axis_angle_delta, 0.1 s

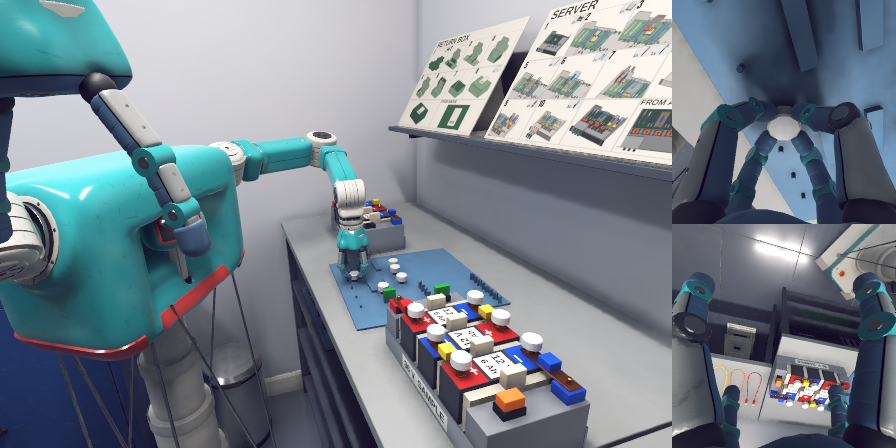R 388 -418 1275, -1 0 -100, 0 100 0, 126, tips 0 -73 123, 72 0 123, 0 72 123, -72 0 123. L 365 301 892, 0 1 -100, 61 79 1, 23, tips 0 18 123, 18 0 124, 0 -18 124, -18 0 124. Base. Camera 587 -578 1341, -27 91 -32, 96 26 -7

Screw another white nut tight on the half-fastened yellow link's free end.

right position: 0.0 0.0 0.0; index: 0.0 0.0 0.0; middle: 0.0 0.0 0.0; ring: 0.0 0.0 0.0
left position: 0.0 0.0 0.0; gripper: 0.7; thumb: 0.0 -0.5 -0.2; index: -0.8 0.0 -0.5; middle: 0.0 0.8 -0.5; ring: 0.9 0.0 -0.5
base: 0.0 0.0 0.0
